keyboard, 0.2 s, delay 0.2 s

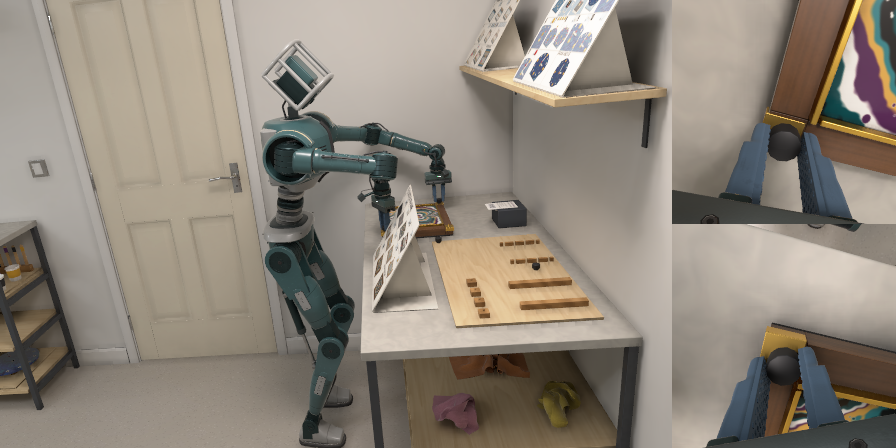R 118 712 1961, 0 100 0, -40 0 91, 24. L 382 710 2244, 0 100 0, -100 0 1, 23. Base. Camera 770, -3 33 94, 99 11 0

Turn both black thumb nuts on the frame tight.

R> a1 e26 x10 L> e26 x10
